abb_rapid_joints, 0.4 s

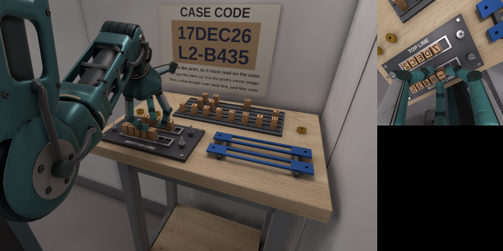R joints -56 -21 132 8 -63 160, 233 230 69, 17 10 -98, -28 -95 -15, 30, tips 0 -23 153, 19 11 152, -21 12 152. Torso joints 770. Base. Camera 114 -286 354, 34 80 -50, 92 -40 -1
MoveAbsJ [-56.4,-20.8,131.8,7.8,-62.7,159.9], vmax, fine, tool0;
g_MoveTo 29.9;
Set_thumb [0.0,-23.4,152.6];
Set_index [19.3,11.1,151.9];
Set_middle [-20.9,12.1,152.0];
Set_torso [770.1];
Set_base [0.0,0.0,0.0];

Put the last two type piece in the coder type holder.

MoveAbsJ [-47.0,-7.7,122.9,14.9,-67.8,151.1], vmax, fine, tool0;
g_MoveTo 27.4;
Set_thumb [0.0,-19.8,151.6];
Set_index [17.6,10.2,150.9];
Set_middle [-18.4,10.3,151.0];
